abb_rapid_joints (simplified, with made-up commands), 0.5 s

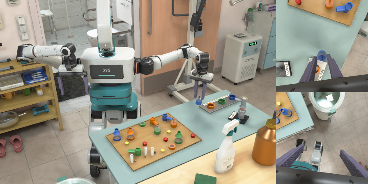R joints 132 44 -94 116 -51 98 -106, 320 -160 225, 0 0 -100, 1 -100 0, 128. L joints 80 124 -64 113 -78 103 -38, 182 568 119, 0 -1 -100, -50 -87 0, 35. Torso joints 244. Base. Camera 1713 281 1030, -87 -5 -50, -5 100 -2
T_ROB_R: MoveAbsJ [132.3,43.7,-94.3,116.5,-51.3,98.4,-106.0], v10, fine, tool0;
T_ROB_R: g_MoveTo 128.0;
T_ROB_L: MoveAbsJ [80.0,123.8,-64.5,112.9,-77.5,103.4,-38.2], v10, fine, tool0;
T_ROB_L: g_MoveTo 35.1;
Set_torso [243.7];
Set_base [0.0,0.0,0.0];

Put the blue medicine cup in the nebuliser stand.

T_ROB_R: MoveAbsJ [132.3,43.7,-94.3,116.5,-51.4,98.3,-106.0], v10, fine, tool0;
T_ROB_L: MoveAbsJ [74.6,128.9,-68.5,92.4,-79.8,98.6,-64.1], v300, fine, tool0;
T_ROB_L: g_MoveTo 31.5;
